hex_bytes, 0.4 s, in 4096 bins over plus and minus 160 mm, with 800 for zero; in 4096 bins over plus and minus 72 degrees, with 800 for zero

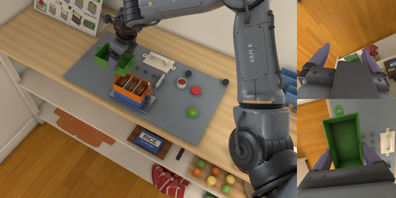R -90 725 681, -23 96 13, 50 0 86, 81. L -17 962 -24, 0 100 0, -32 0 95, 94. Base. Camera 1794, 2 82 57, 100 -2 0

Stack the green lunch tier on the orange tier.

4CC8168788008008003DB800800800800800800000800800800
